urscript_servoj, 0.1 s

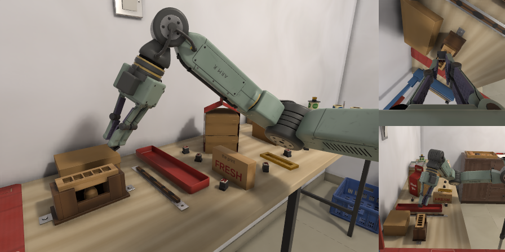R joints 17 76 -53 97 -107 98 130, 754 296 146, 23 44 -87, -82 -40 -42, 15. Torso joints 614. Camera 303 416 291, 79 -55 -27, -58 -82 0
servoj([0.2960, 1.3224, -0.9220, 1.7003, -1.8610, 1.7122, 2.2656])
rq_move(224)
set_torso([0.614])

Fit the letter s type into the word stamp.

servoj([0.2131, 1.3035, -0.8659, 1.5726, -1.7930, 1.6882, 2.4444])
rq_move(255)
